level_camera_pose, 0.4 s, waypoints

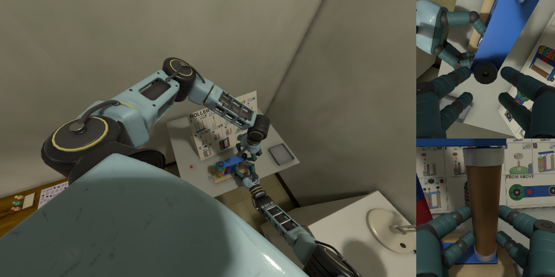R 177 716 279, -34 14 93, 94 0 35, 25, tips 19 -22 130, 19 20 130, -19 19 130, -19 -19 130. L 187 606 297, 6 100 5, -69 0 73, 34, tips 19 25 131, 19 -25 131, -19 -25 131, -19 25 131. Base. Head 39 58. Camera 787, 0 85 53, 100 0 0
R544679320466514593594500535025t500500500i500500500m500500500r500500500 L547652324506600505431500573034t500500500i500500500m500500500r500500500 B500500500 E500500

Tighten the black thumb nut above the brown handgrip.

R544679320466514593594500535010t500516495i502472486m502475489r502528486 L542652325498600508403500476034 E499500
